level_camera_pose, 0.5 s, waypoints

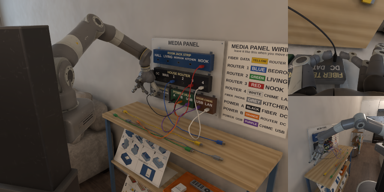R 21 469 1391, 11 98 18, -73 -5 69, 20, tips 0 -23 158, 30 120 161, 0 20 160, -30 125 157. Base. Camera 582, -1 33 95, 100 3 0
R505617598511598518427495569020t500500500i500500500m500500500r500500500 B500500500

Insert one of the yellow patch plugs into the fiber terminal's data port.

R495607591507597522415494553015t500502500i500503497m500499500
